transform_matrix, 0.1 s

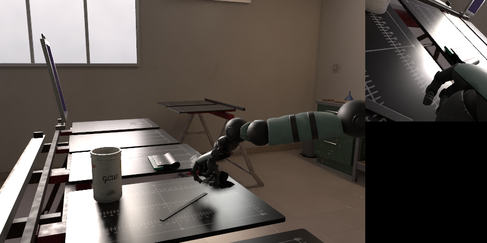R 495 -488 912, -2 -2 -100, 41 -91 1, 16, tips 15 25 108, 23 68 110, 5 44 74, -11 40 66, -27 38 60. Base. Camera 892 413 1309, -32 -93 -18, -94 33 0
matrix: 0.910 0.414 -0.018 0.495 0.413 -0.910 -0.021 -0.488 -0.025 0.012 -1.000 0.912; gripper: 0.016; thumb: 0.015 0.025 0.108; index: 0.023 0.068 0.110; middle: 0.005 0.044 0.074; ring: -0.011 0.040 0.066; little: -0.027 0.038 0.060
base: 0.000 0.000 0.000

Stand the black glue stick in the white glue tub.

matrix: 0.910 0.414 -0.001 0.493 0.414 -0.910 0.001 -0.488 -0.001 -0.001 -1.000 0.906; index: 0.022 0.068 0.110
